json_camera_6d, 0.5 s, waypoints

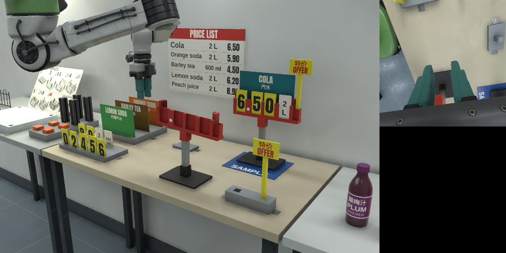R -174 -122 1406, 2 95 30, 61 -24 75, 28. Base. Camera 1389, -2 -96 -30
{"arm": {"position": [-0.174, -0.122, 1.406], "rotation": [-0.793, -0.169, 0.585, 0.609, -0.244, 0.755], "gripper": 0.028}, "base": [0.000, 0.000, 0.000]}

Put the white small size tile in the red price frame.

{"arm": {"position": [-0.323, -0.094, 1.527], "rotation": [-0.798, -0.167, 0.579, 0.602, -0.245, 0.760], "gripper": 0.028}, "base": [0.000, 0.000, 0.000]}
